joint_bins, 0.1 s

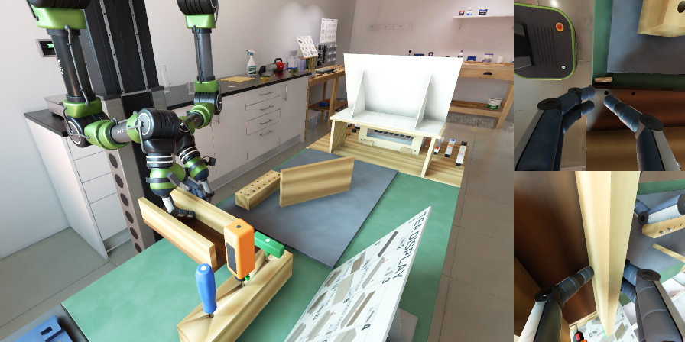R joints -5 -13 120 -18 -95 -80, 434 -175 116, 28 39 -88, 0 92 40, 13, tips 0 -16 145, 12 13 147, -12 15 147. L joints -61 -7 101 -43 -70 -115, 345 -74 46, 14 -1 -99, 99 -4 14, 12, tips 0 15 145, 12 -14 146, -12 -14 147. Torso joints 727. Base. Camera 932 -538 534, -55 70 -46, 79 61 -1

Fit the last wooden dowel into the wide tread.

128 128 128 128 128 128 0 128 128 128 128 128 128 128 128 128 128 128 126 127 130 130 26 128 128 128 128 128 128 128 128 128 128 128 128 128
